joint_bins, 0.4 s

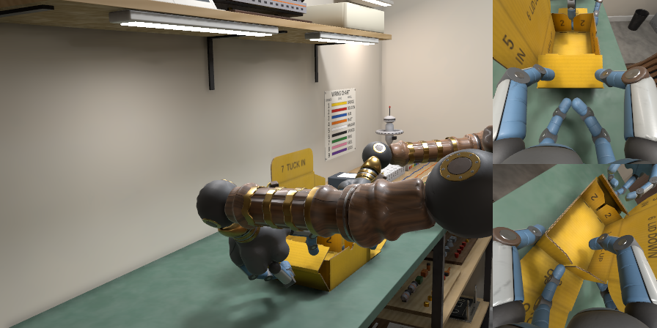R joints 50 45 -88 84 88 -59 24, 697 -38 50, 8 76 -64, 100 -8 2, 147, tips 0 -85 179, 50 0 179, 1 82 178, -38 -5 180. L joints 58 51 -80 70 100 -81 46, 702 260 72, -4 -76 -65, -73 -42 54, 68, tips 0 64 179, 65 0 179, 0 -23 179, -5 0 159. Torso joints 478. Base. Camera 202 1202 472, 52 -84 -17, -85 -53 -3

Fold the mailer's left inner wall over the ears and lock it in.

128 128 128 128 128 128 128 173 128 128 128 128 128 128 128 128 128 128 128 128 126 126 128 127 127 130 128 88 128 128 128 128 128 128 128 128 128 135 128 119 128 128 128 128
